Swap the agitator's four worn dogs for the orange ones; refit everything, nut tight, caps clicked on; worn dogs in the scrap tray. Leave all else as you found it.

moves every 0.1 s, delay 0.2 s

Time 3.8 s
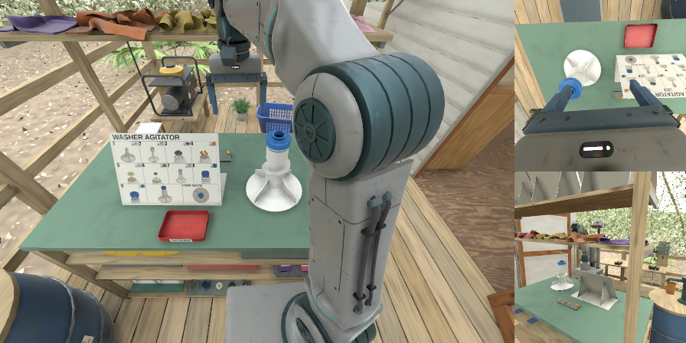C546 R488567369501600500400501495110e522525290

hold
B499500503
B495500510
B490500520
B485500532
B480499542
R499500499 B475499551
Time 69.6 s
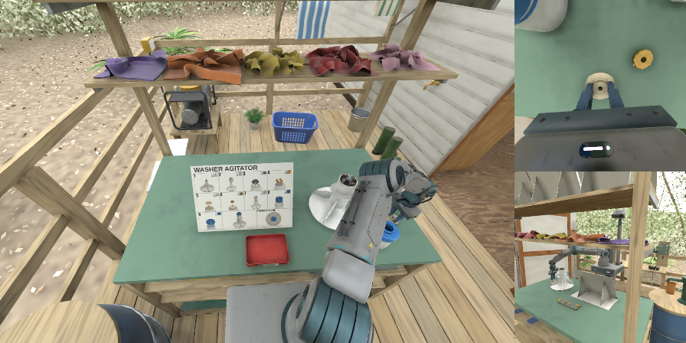C546 R658706372500600501473500596027e587604344

R498489500
R496476501
R489466503500498500500
R480463505500496500500
R472460507500494500500e470464506
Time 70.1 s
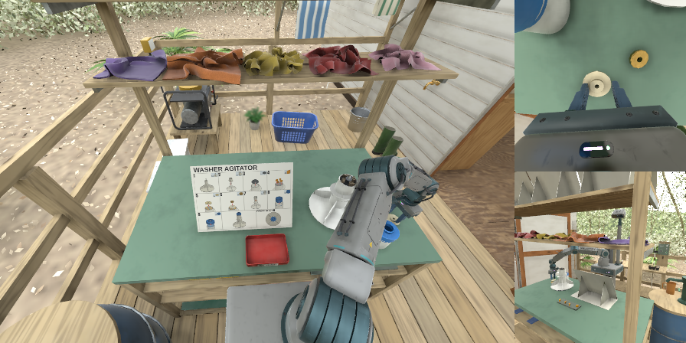C546 R657701372500600501473499596044e585600344

R467457509500493501500
R464455510499493501500
R465455509499493500486
R464456509500493500500
R463456509500493500500
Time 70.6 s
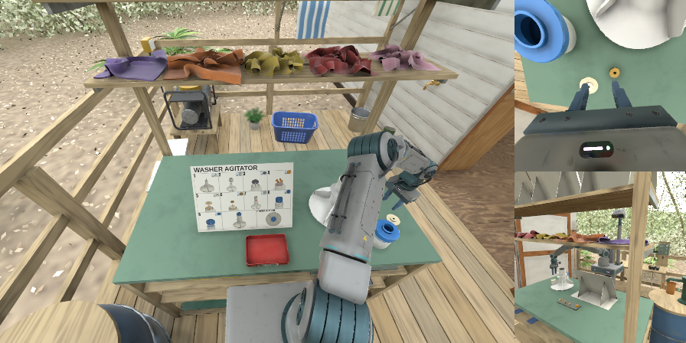C546 R641678376500600501462499593044e567577345

R463456509499493500500
R463457510499493501500e467473491
R461460511500494501500
R459465511500494500500
R455473511500493500500
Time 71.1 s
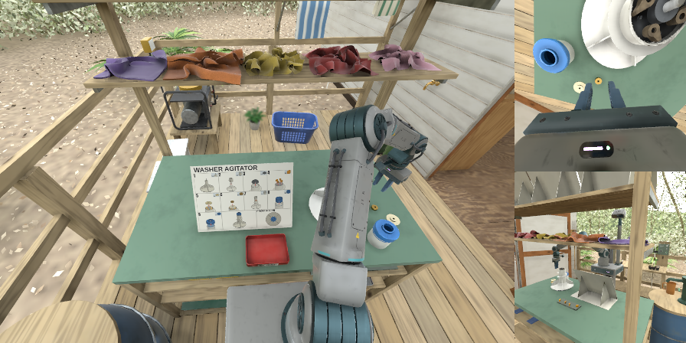C546 R624657381500600501452500588030e553563342

R453482512499493500500
R460491511499495501500
R470498508500496501500
R484501504
Re494502502
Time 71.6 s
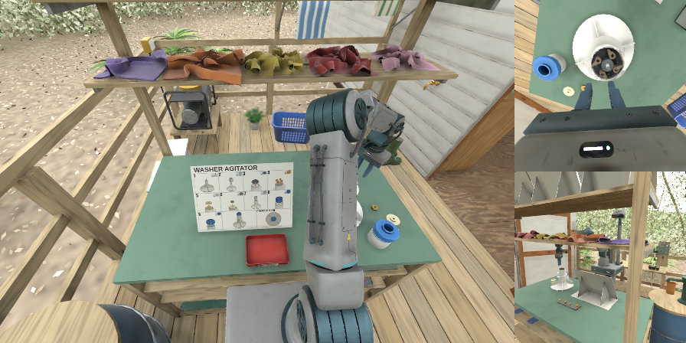C546 R602644387500600500442500582030e537553336

hold
hold
R500500494500488500500
R498501488500475499500
R496501484500465499500
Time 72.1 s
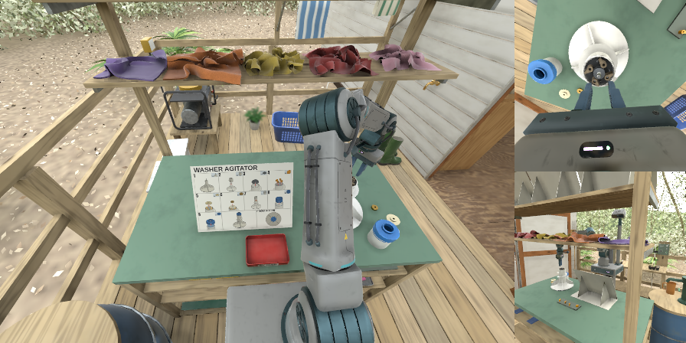C546 R597645388500600501441499581030e534553336

R495501483500461499500
R496501485500465500500
R498501488500474500500
R499501494499486500500
R499500498
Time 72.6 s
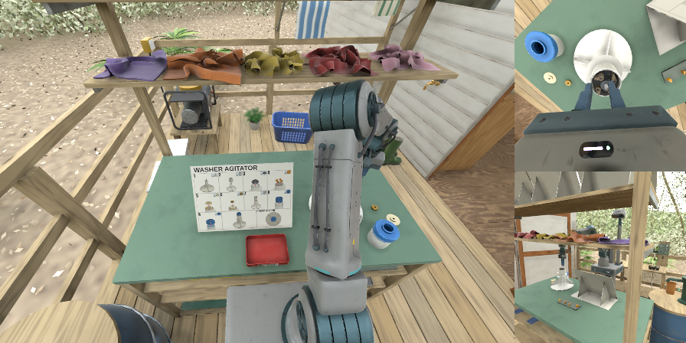C546 R596645381500600501407500536030e537545329

hold
hold
R501510499500501500500
R501520499
R500522499500501500500
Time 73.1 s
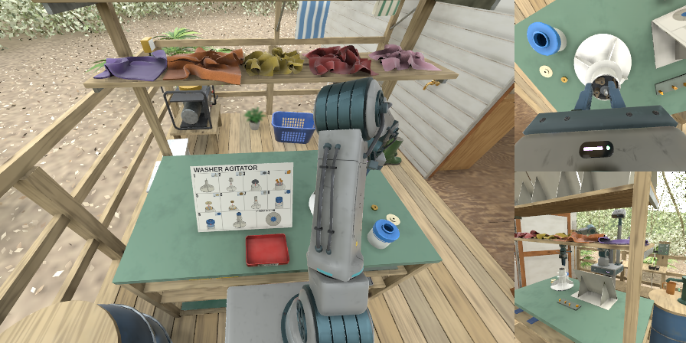C546 R595645379500600500403500524030e538544327

R500516500
R500508500
R500503500
hold
R500500500500500500470
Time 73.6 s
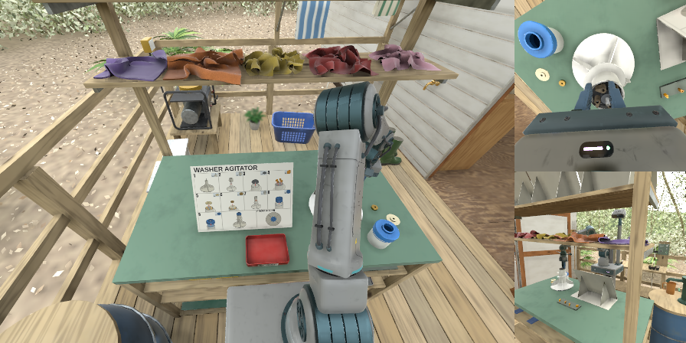C546 R595654379500600500403500525030e539547330

hold
hold
hold
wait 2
R500490500
R500479500e494493493
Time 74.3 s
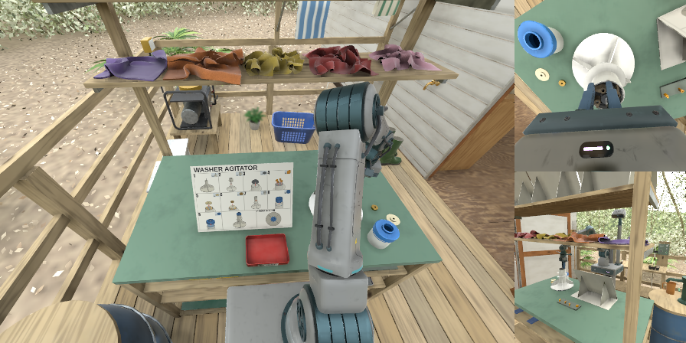C546 R595654379500600500403500525021e539547330

R500474500
R497476499
R491481496499499500500
R481488491498497499500
R466497486497495499500
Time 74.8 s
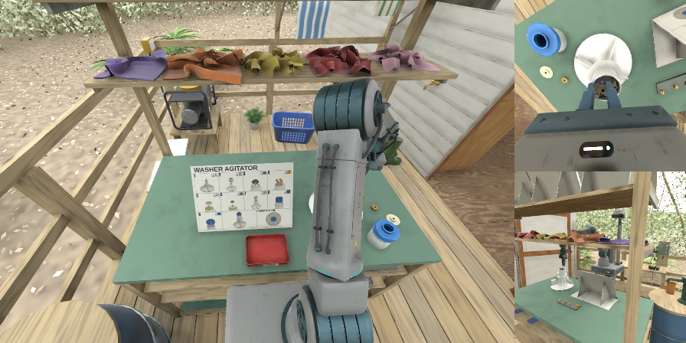C546 R595645379500600500403500525021e537544327

R455506481496493499500
R451515479496492499500
R452522479496491500500e477495489
R453525480495492500500
R453526480495492500500
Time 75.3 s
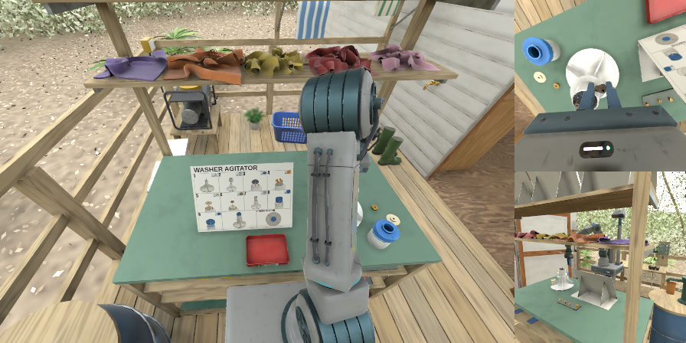C546 R577645371502600495401503515021e528538318

R453526479495492500500
R454525479495492500500
R453525480495492500500
R453526480495491500500
R454526479495491499500
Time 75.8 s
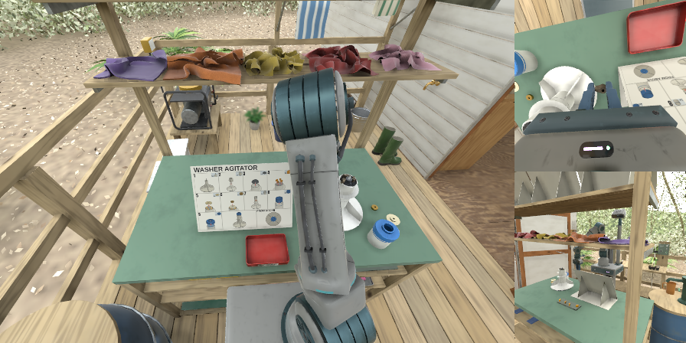C546 R552658361504599487400504500021e517537316

R454525479496492500500e472510501
R453525480496492500500e472511502
R453526480495492500500e473513503
R454527480495492500500e473515504
R455528480495492501500e473517504
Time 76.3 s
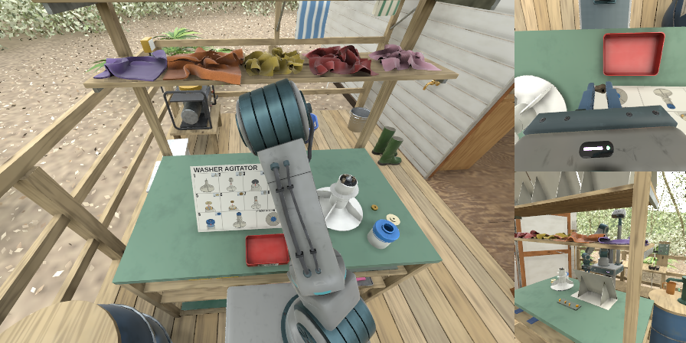C546 R528672350507598480401504484021e504542316

R456528481495492501500
R460527483496493501500
R471524488497495501500
R484519492
R494511497499499501500
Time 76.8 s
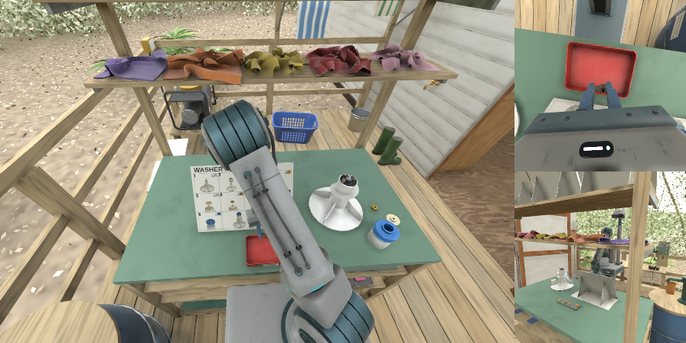C546 R505686340510596472405502470021e489551318

R498504499
hold
hold
R500504505501510497500
R500510508502519494500
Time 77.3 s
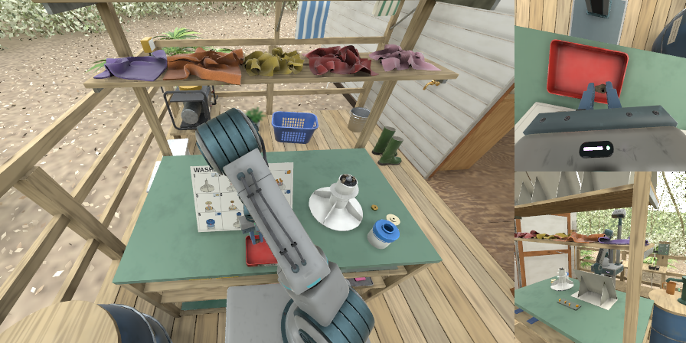C546 R500692338510595471405500467021e487555321

R500515507502518494500
R500516504502512496500
R501516502501506498500
R500515501
R500510500
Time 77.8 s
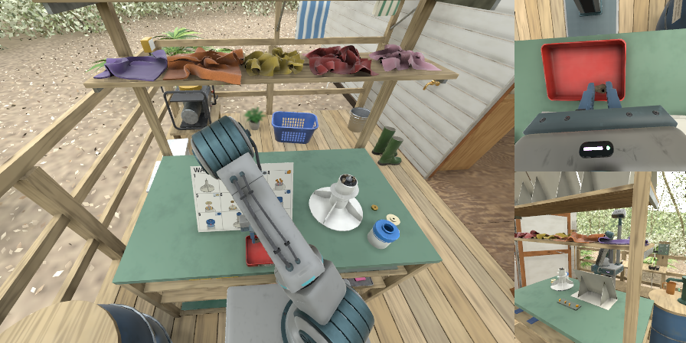C546 R500697341511595471401508490021e483561323

hold
hold
hold
hold
R500502500
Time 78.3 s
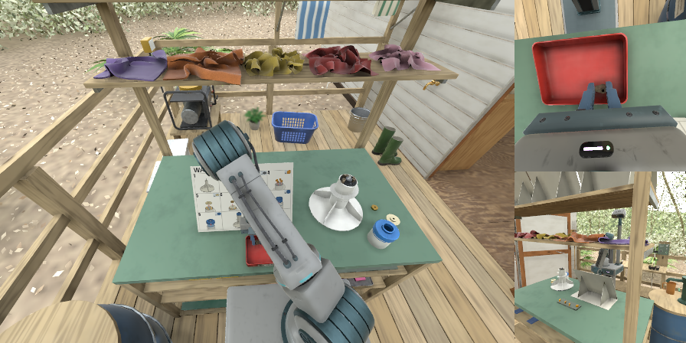C546 R500701341511595471401509491021e482564326

R500504500
R500505501
R500504501
R500500500
hold
hold
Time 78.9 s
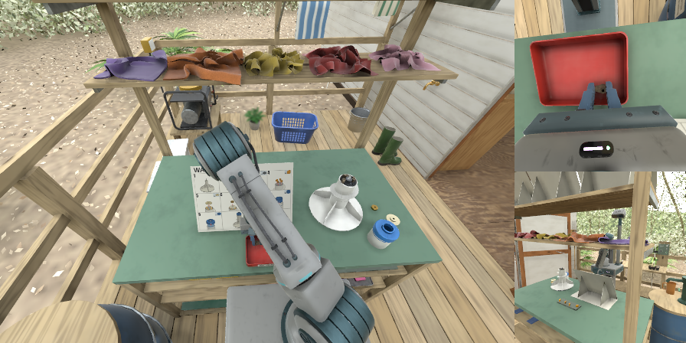C546 R500703341511595471401508491021e482566327

hold
hold
hold
R500500500500500500510
hold
hold
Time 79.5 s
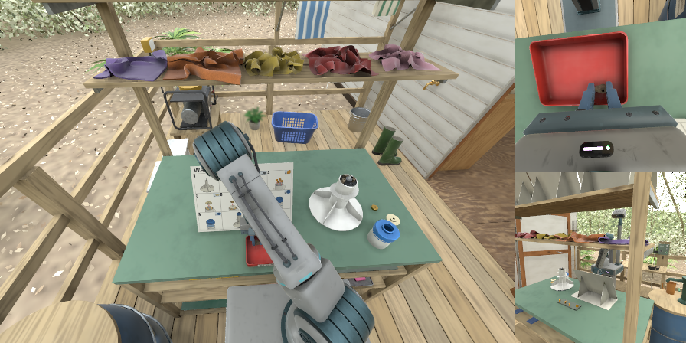C546 R500703341511595471401509491022e482565326

hold
R501498500
R501488500
R502477501
R508472502501500501500
R516473504502501501500
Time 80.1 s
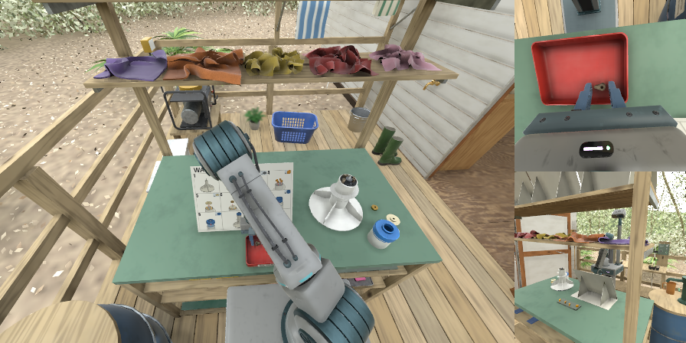C546 R500701341511595471401509491031e482564325

R531474509503501501500
R543475512504500501500
R550475514505500502500
R551475515505500502500e532480498
R550475515505500501500
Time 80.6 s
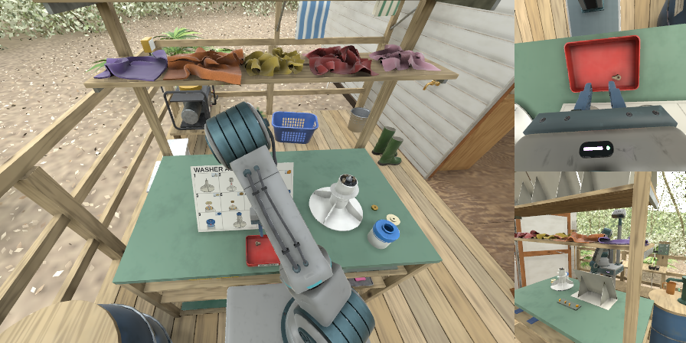C546 R512687344509597475401507492031e493552321

R550475515505500501500
R550475516505500501500
R550475518505500502500
R543476524505500502500
R537477531505500501500
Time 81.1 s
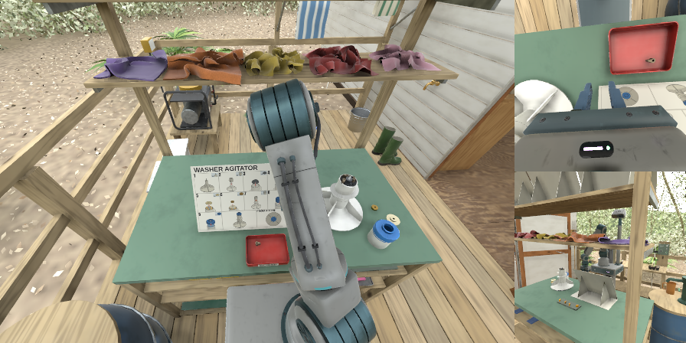C546 R539673352505599484400504493031e510542320

R529479541505500501500
R523481548505500502500
R520482552505500502500e509511517
R519483554505501502500
R515488554504500501500
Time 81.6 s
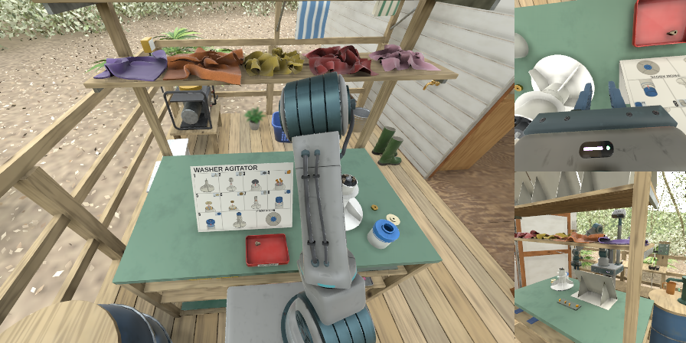C546 R557662370502600493400502493031e522541322

R511495555503500501500
R507503556
R503509556502500500500
R497515554
R491519551
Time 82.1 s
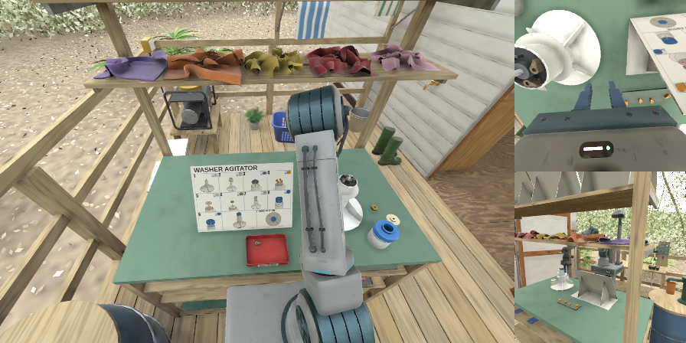C546 R564657399500600499400500494031e527552335

R481524545e497543528
R473528539e492542523
R466531534501501500500e489541520
R462531531
R458530527
